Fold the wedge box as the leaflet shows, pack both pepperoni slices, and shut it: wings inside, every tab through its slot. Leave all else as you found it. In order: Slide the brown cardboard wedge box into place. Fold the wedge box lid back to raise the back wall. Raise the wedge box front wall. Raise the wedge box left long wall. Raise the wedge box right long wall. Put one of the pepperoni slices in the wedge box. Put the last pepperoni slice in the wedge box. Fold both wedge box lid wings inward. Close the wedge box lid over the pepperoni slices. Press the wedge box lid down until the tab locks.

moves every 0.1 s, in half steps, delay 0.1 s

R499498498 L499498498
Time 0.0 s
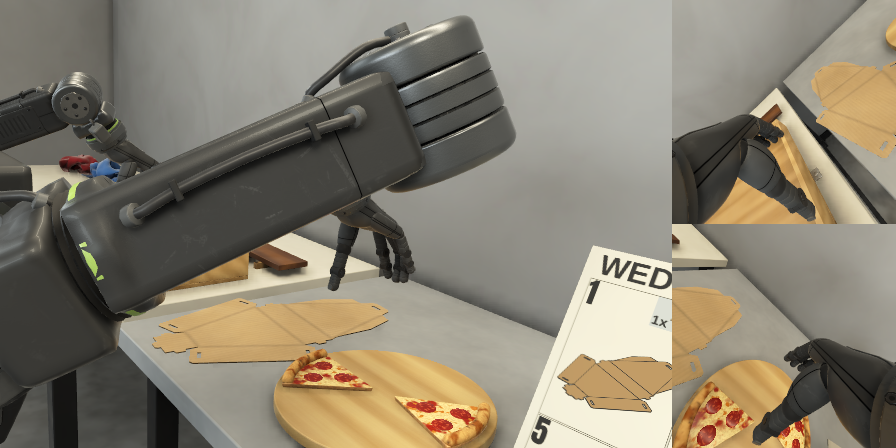C513 R513558435500600500578500562081t513490603i518589604m503590605r489590602l476588586e514501347 L421553502500600500422500437081t513510603i518411604m503410605r489410602l476412586e335539474

R499496498 L501496497
R499488498e501490502 L501488497e501488502
R500476496e500478500 L500476496e501476502
R500462496e500464500 L498462496e500462500
R500450496e500454500 L498448496e501452502
R499438498e498446501 L499436498e504442503
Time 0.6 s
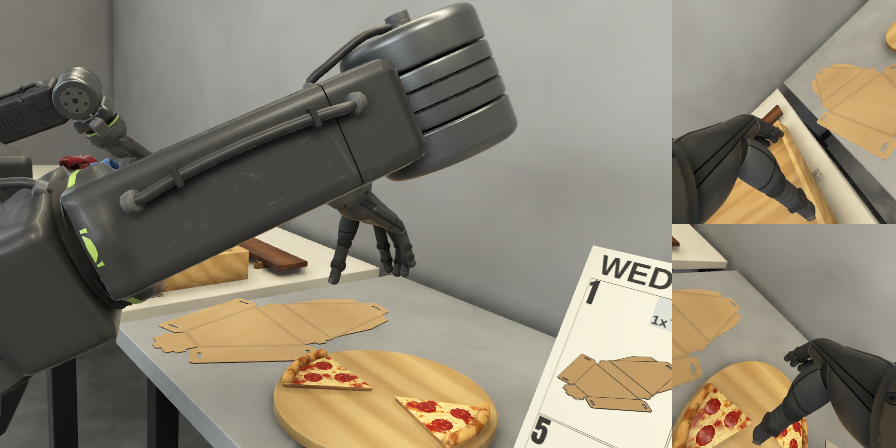C513 R513555435500600500578500562081t513490603i518589604m503590605r489590602l476588586e514498347 L421551502500600500422500437081t513510603i518411604m503410605r489410602l476412586e335536474

R499434498e498444501 L501434497e504440503
R499436498e498444501 L501436497e504440503
R501442497e501446502 L500442496e501444502
R501442497e501444502 L498440496e500442500
R500440496e501442502 L498438496e500440500
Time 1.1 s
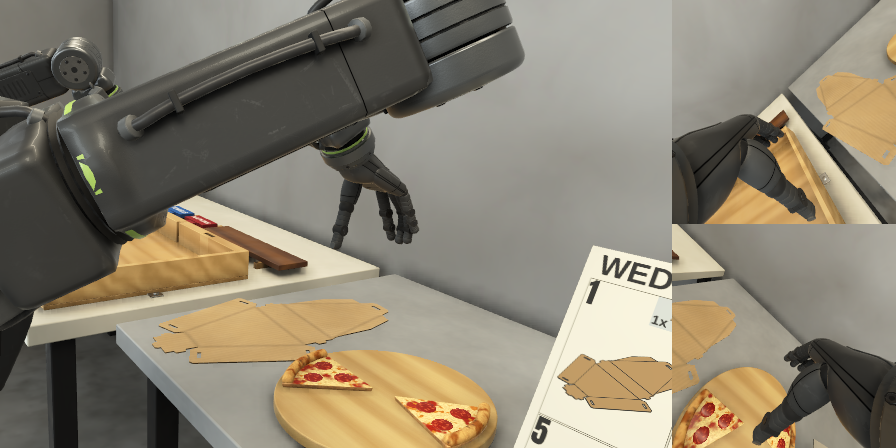C513 R513544435500600500578500562081t513490603i518589604m503590605r489590602l476588586e514488347 L421539502500600500422500437081t513510603i518411604m503410605r489410602l476412586e335525475

R498438496e500440500 L499436498e501438502
R498440496e501442502 L501440497e501438502
R499440498e501442502 L501440497e501438502
R501440497e501440502 L501438497e500438500
R501438497e501438502 L498436496e500436500
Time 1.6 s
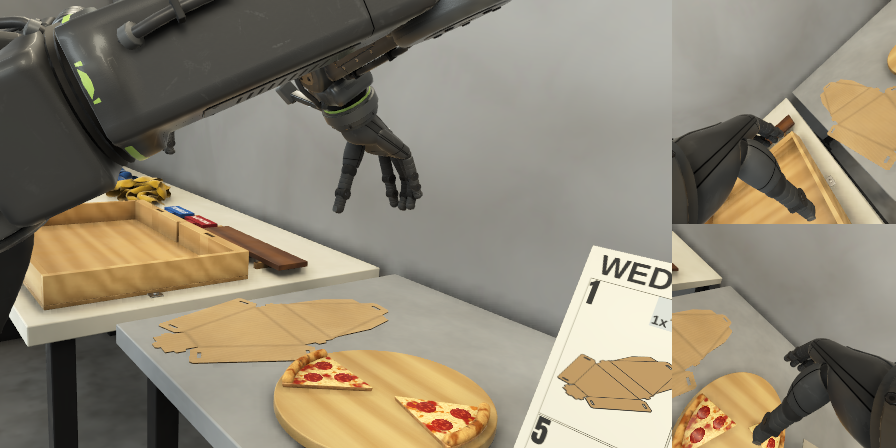C513 R513532435500600500578500562081t513490603i518589604m503590605r489590602l476588586e514477347 L421528502500600500422500437081t513510603i518411604m503410605r489410602l476412586e335514475

R500438496e500438500 L498436496e500436500
R500438496e500440500 L498438496e500438500
R498440496e501442502 L500440496e501440502
R499438498e501440502 L501438497e501438502
R499436498e501438502 L501436497e501436502
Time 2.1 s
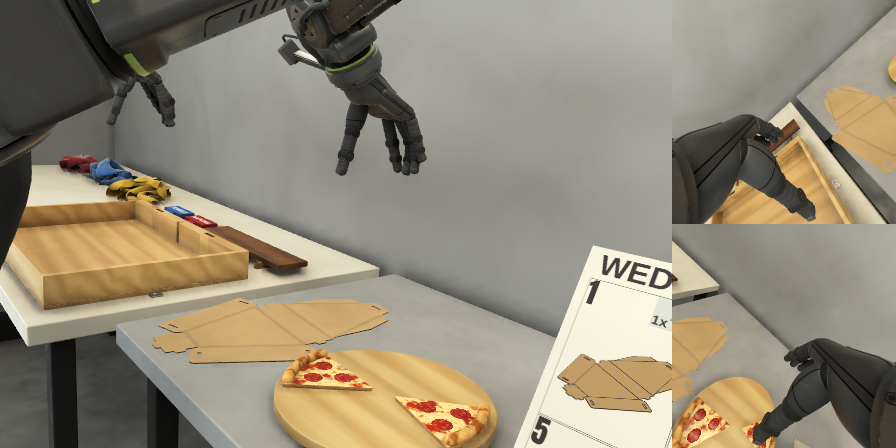C513 R513521435500600500578500562081t513490603i518589604m503590605r489590602l476588586e514465347 L421516502500600500422500437081t513510603i518411604m503410605r489410602l476412586e335502474

R501434497e501436502 L499434498e500434500
R500434496e500436500 L498434496e500434500
R500440496e501440502 L498438496e500436500
R500448496e502444504 L500448496e499440498
R498462496e502456504 L500460496e499452498
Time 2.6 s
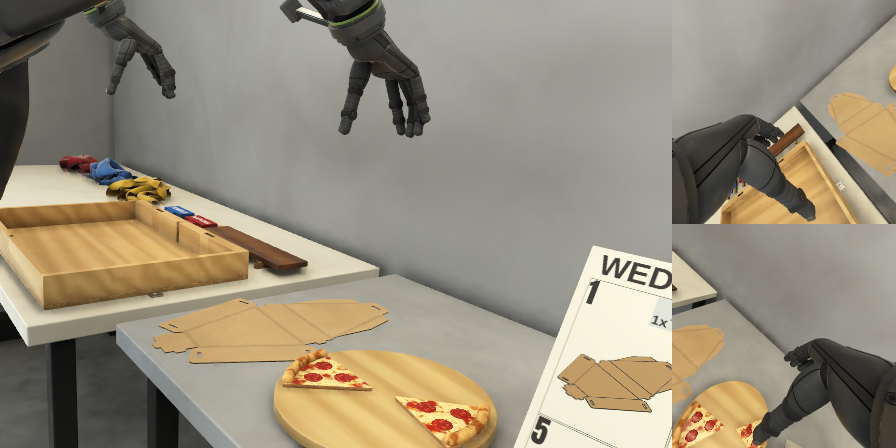C513 R513509435500600500578500562081t513490603i518589604m503590605r489590602l476588586e514453347 L421504502500600500422500437081t513510603i518411604m503410605r489410602l476412586e335490474

R499476498e502472504
L501486497
hold
hold
R500496496
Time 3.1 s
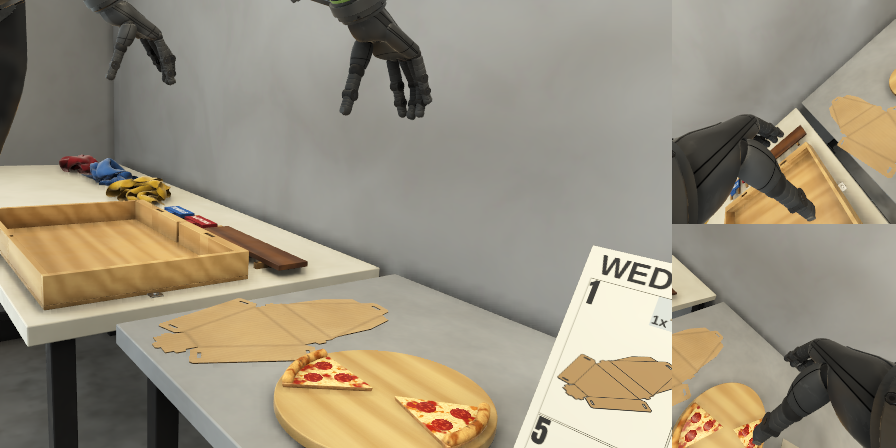C513 R513504435500600500578500562081t513490603i518589604m503590605r489590602l476588586e514447348 L421499502500600500422500437081t513510603i518411604m503410605r489410602l476412586e335484474

hold
hold
hold
B504503505
B514511516
B527521529
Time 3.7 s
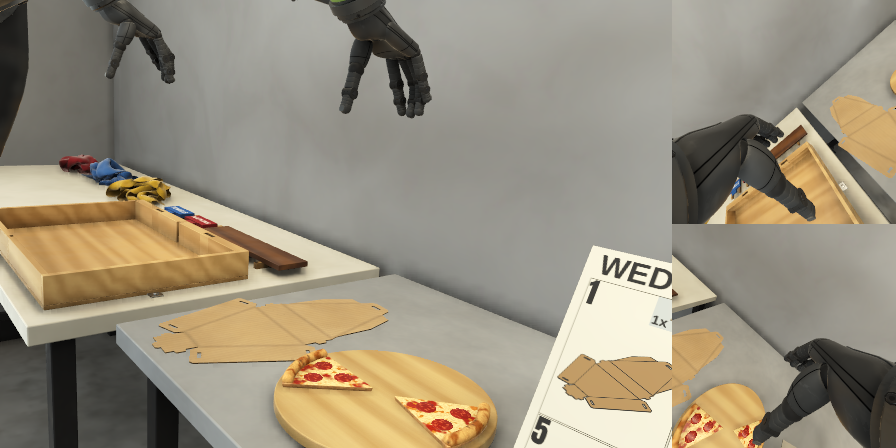C513 R513503437500600500578500563081t513490603i518589604m503590605r489590602l476588586e515447349 L420498503500600500423500437081t513510603i518411604m503410605r489410602l476412586e335484474

B537529540
L499508516 B543534547
B545536549
B542534546
B534528538
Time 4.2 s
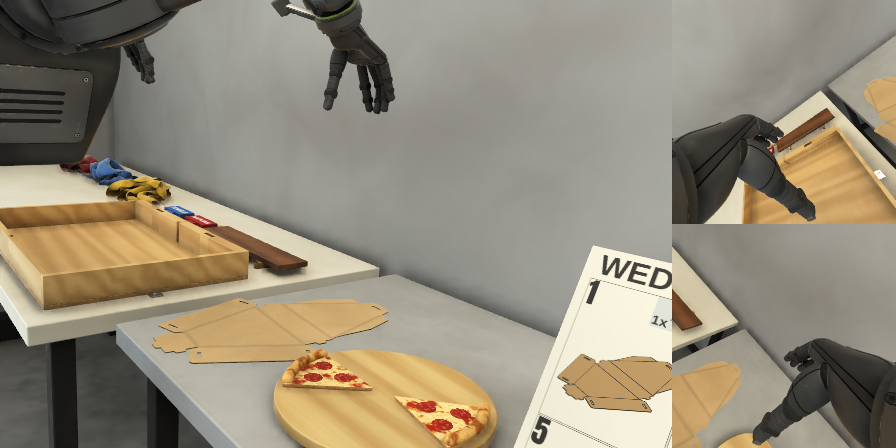C513 R505504481500600499567501574081t513490603i518589604m503590605r489590602l476588586e520447388 L404500532500600499433499426081t513510603i518411604m503410605r489410602l476412586e324484487

B523519526
B511509512
hold
hold
hold
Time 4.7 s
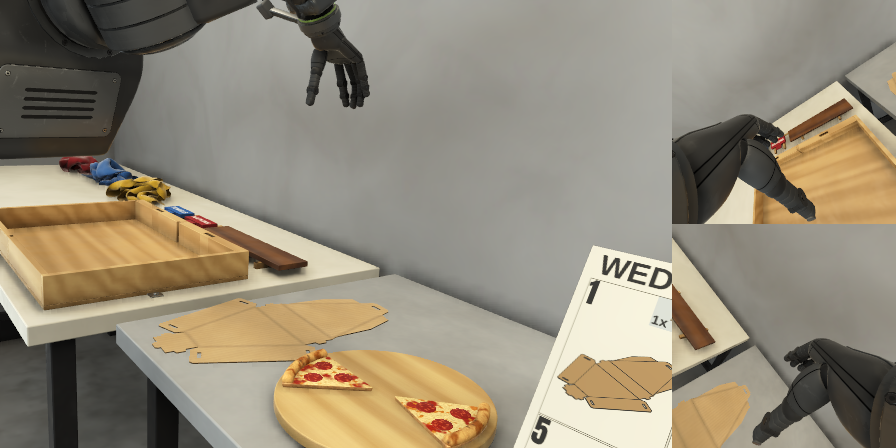C513 R499504496500600500562500578081t513490603i518589604m503590605r489590602l476588586e520447410 L394499540500600500438500421081t513510603i518411604m503410605r489410602l476412586e316485494

hold
hold
hold
hold
hold
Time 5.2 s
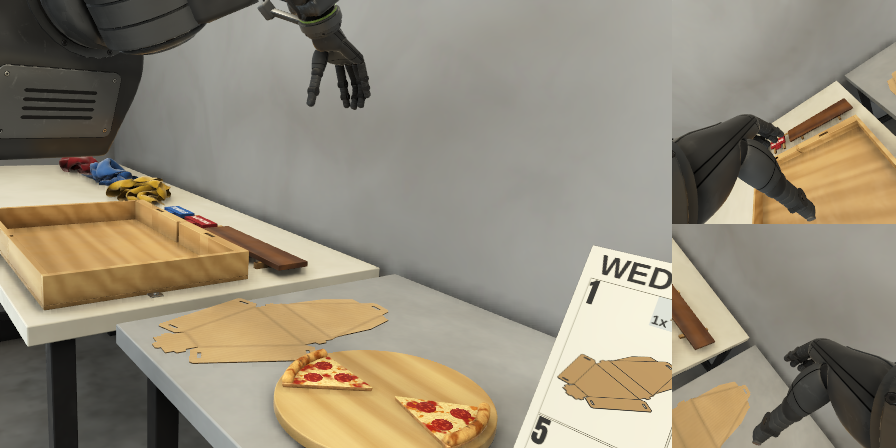C513 R499504497500600499562500578081t513490603i518589604m503590605r489590602l476588586e520447411 L394499541500600500438500421081t513510603i518411604m503410605r489410602l476412586e317484494

hold
hold
hold
E499501
E483508
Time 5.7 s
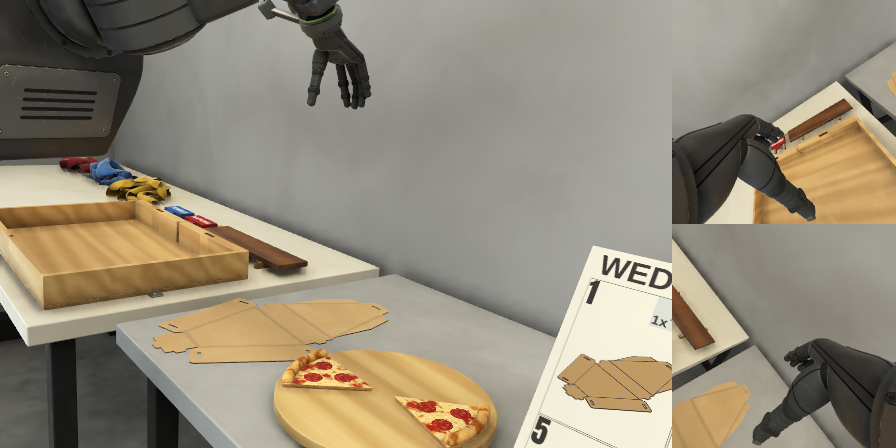C513 R499504496500600500562500578081t513490603i518589604m503590605r489590602l476588586e520447411 L395499540500600500438500421081t513510603i518411604m503410605r489410602l476412586e317484494

E456520
E427532
E414539
E423535
E450523
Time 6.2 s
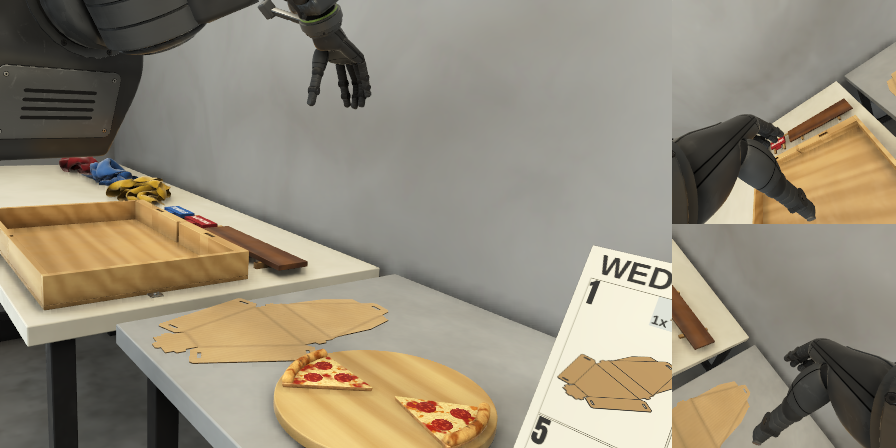C513 R499504496500600500562500578081t513490603i518589604m503590605r489590602l476588586e520447411 L395499540500600500438500421081t513510603i518411604m503410605r489410602l476412586e317484494

hold
hold
hold
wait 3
Lt501500500i500499500
Lt520487502i501492497m500496500r500499500
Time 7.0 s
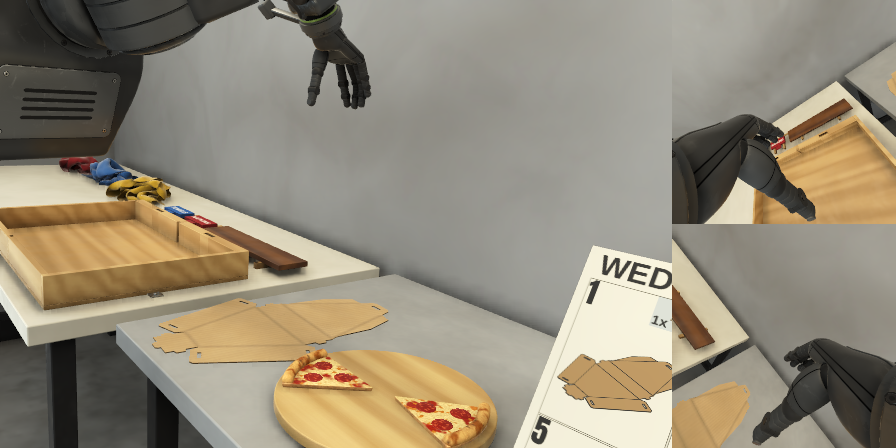C513 R499504496500600500562500578081t513490603i518589604m503590605r489590602l476588586e520447411 L395499540500600500438500421081t513510603i518411604m503410605r489410602l476412586e317484494

Lt544462495i502484491m500486497r499492497l499498499
Lt549438479i504471480m500473490r498483492l496493495
Lt525425463i504474479m500471487r497479488l492488490
Lt496437464i503484485m500476484r497478485l492488489
Lt484461477m500489491r498487490
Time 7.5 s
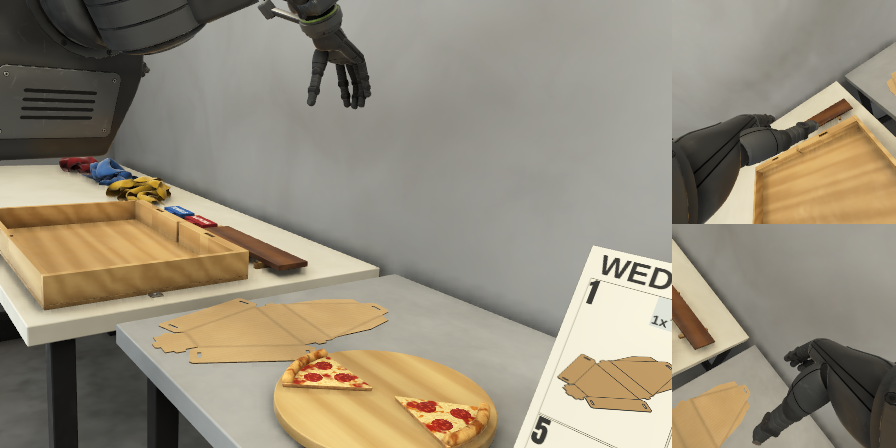C513 R499504496500600500562500578081t513490603i518589604m503590605r489590602l476588586e520447411 L395499540500600500438500421047t566441580i522384586m503380595r487391593l471404580e317484494

Lt486482488m500496496r499492493
Lt492493496m501499498r499497496
Lt494497499l499498498
Ri499500500m500492500r500497501 Lm500498498l499498498
Ri497500500m500471494r500480500l501490505 Lm500497497r500501500
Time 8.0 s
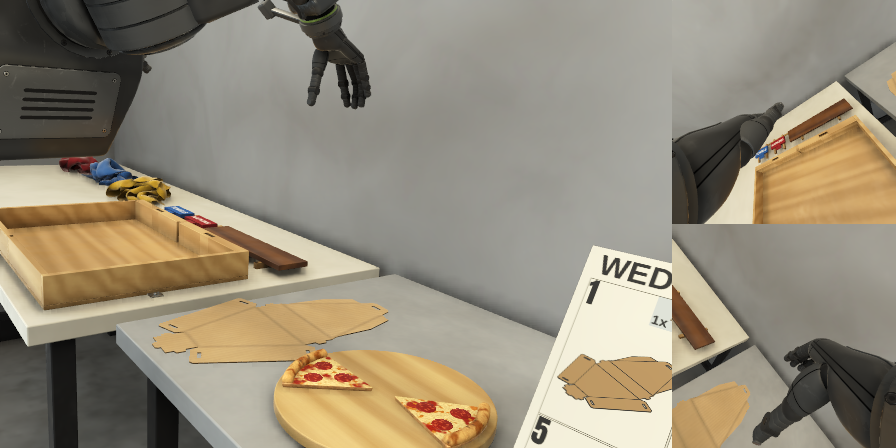C513 R499504496500600500562500578081t513490603i518589604m503589605r489590602l476588586e520447411 L395499540500600500438500421022t548413562i522383585m504374589r485381585l467398573e317484494

Ri496500500m501453476r501451484l504464503 Lr500497497l499498498
Ri496500500m502458464r502449462l506447484
Rm502477467r502467457l505457462 Lm500500499
Rl502481463 Lm500500499r500500499
Rm500498493l500498479 Lm500501500r500500499
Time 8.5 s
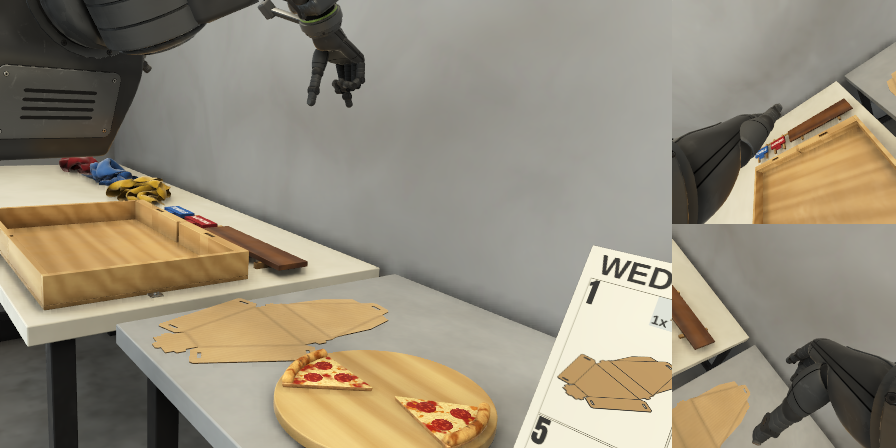C513 R499504496500600500562500578061t513490603i513588604m505537569r491533564l482532563e520447411 L395499540500600500438500421022t546413562i522383585m504373589r485379583l466396571e317484494

Rm500499495l500500495 Lm500501500
R497502500501504507500t500503501i500496501m500500497r500501497l500501497 L502502493m500496495r500501500
R486516508501514524500t500508501i500491498r500501497 L506512485499502498500i500497497m500495494r500497496
R472532520504526548500t500511497i500488492 L510528477499506496500
R458550533507542573500t500511492i500490489 L516544465498510494500
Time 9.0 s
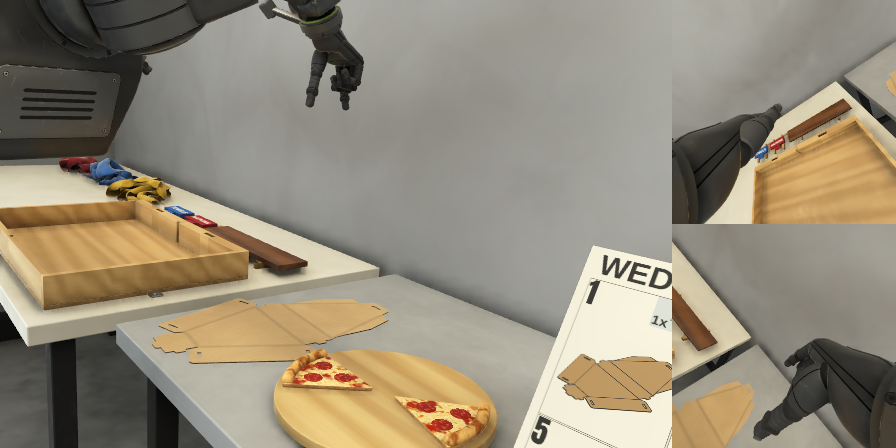C513 R498505497494600500565504576051t513495604i513579605m505537563r492534556l482533550e520447411 L395500539500600500438500422023t546413562i522381584m504374589r486382586l466396571e316485494

R447562542509554592500t500511487i500491488 L519556457497512492500i500498497m500501500
R446562551508564603500t500511489i501490493 L523562451497514492500i500498497m500497497
R449560555506570607500t500512493i501490496 L524566450497514492500
R458554556503574607500t500504500i500501500 L525568447495514491500i500499498r500501500
R467550559499578605500t501508498i501493498m500500498r500500498l501500499e508592519 L525568447495514491500m500500499r499498497
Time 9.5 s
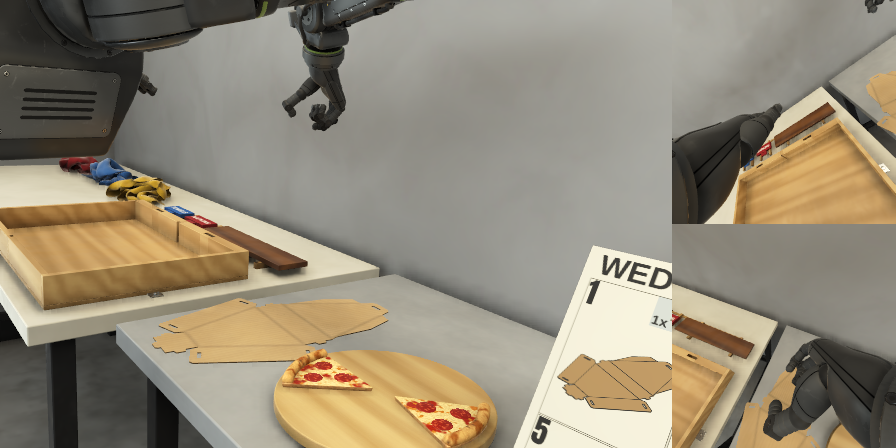C513 R486516507441579517574545550024t513513591i514563591m505537563r492534556l482533550e523461416 L399511532504600498431501427024t546413562i522380583m504372588r486381585l466396571e314490490

R479544560498580604500t500502499i500498500m500500499r500500499l501500500e504586518 L523568449495514491500m500500499
R492542560495582603500t500503499r500500501 L523568449495514491500
R504542560493584600500t500503499i500496499r500500501 L523568449497514490500m500501500r500497496
R519542559491586599500t500498500i500501500 L525568447497514490500m500497496
R527542557488586598500t500499500m500500501 L525566447497514490500
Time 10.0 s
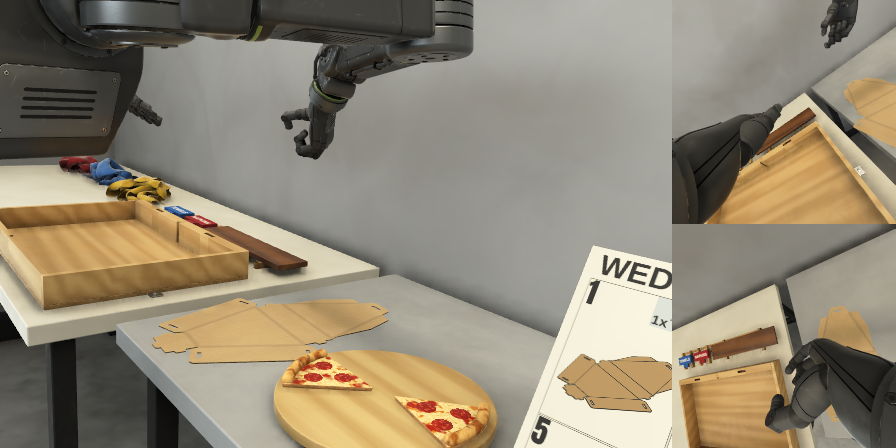C513 R482523520422530555544589515017t513518590i514559591m505537562r492534556l482533550e524478419 L404525523510599494425504434022t546413563i522381584m504376591r485381586l466396571e312496485

R535534557490586600500t500499500 L523566449495514491500
R536518558494584602500i500501500 L523568449497514492500e499520488
R534496560498580604500 L523568449497514492500e498516491
R528474562503576607500 L523568449497514492500
R527458563506574607500 L523566449495514491500m500501500
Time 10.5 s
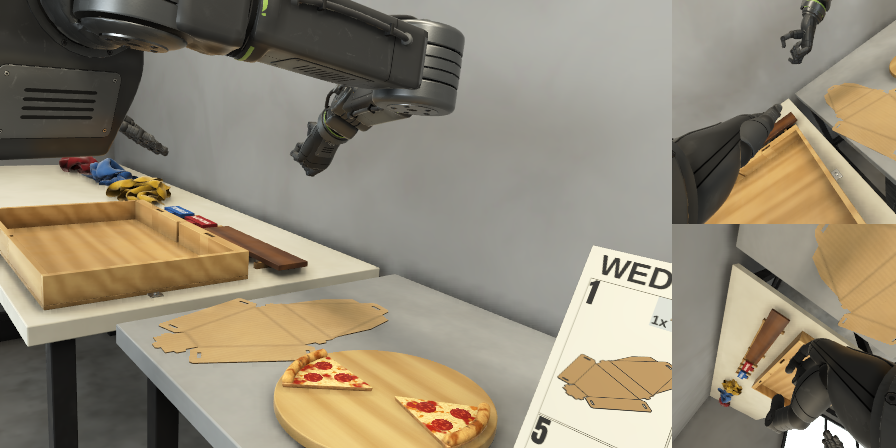C513 R489525534456491590482598501019t513517590i514562591m505537562r492534556l482533550e522492420 L409538513515599491420507441023t546413563i522381584m504374589r486381585l466396571e311500482

R527452560509574608500 L523568449495514491500m500497496
R531456555509574608500 L525568447495514491500
R540470545507574609500 L525568447497514492500
R549488533504572612500 L526566449499514493500m500497496
R559504523501572611500 L527564448501516494500
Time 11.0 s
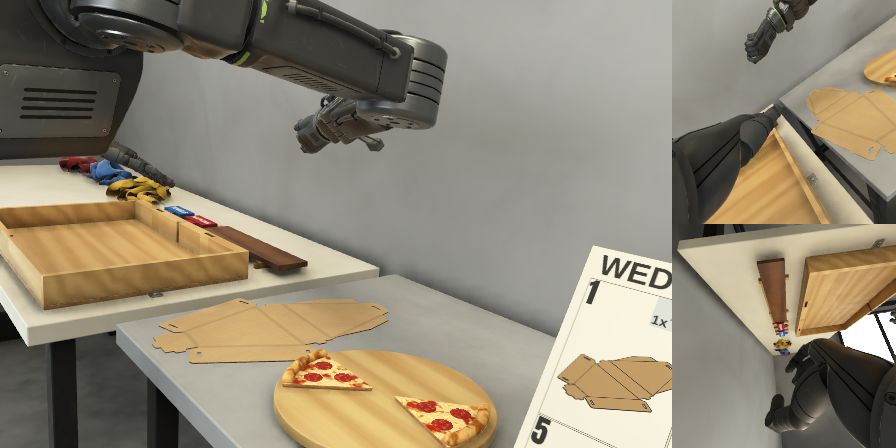C513 R497518545517477596428563528019t513517590i514562591m505537563r492534556l482533550e519496424 L413552504519597487415510449023t546413563i522381584m504374589r486381585l466396571e312501483

R564516516500572610500 L530562448500518497500m500501500
R565526508497572609500 L535560447503520500500m500497497
R560540498494572609500 L539558446504524502500
R553558486492574609500 L545556447508526504500
R544576475490574610500 L548554444509528505500m500500499
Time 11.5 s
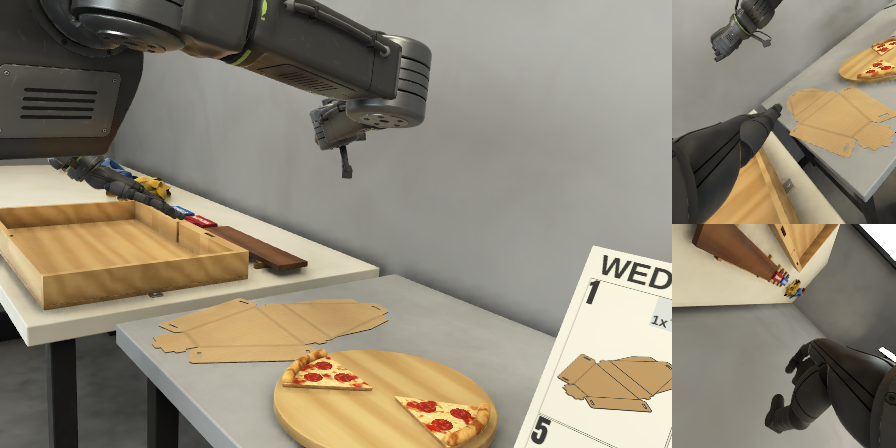C513 R511523548565510575424506565019t513517590i514562591m505537563r492534556l482533550e515496429 L419564494518597486409511460024t546413563i522381583m504372588r486381585l466396571e316509484

R540592466489574608500 L551552445512528509500m500500499
R535602460486574608500 L549552443512528509500
R522606454483574605500 L552550443512530509500m500501500
R509610447481574605500 L551552445512530509500m500497496r500501500
R488614436477576603500 L551552445512530509500r500498497
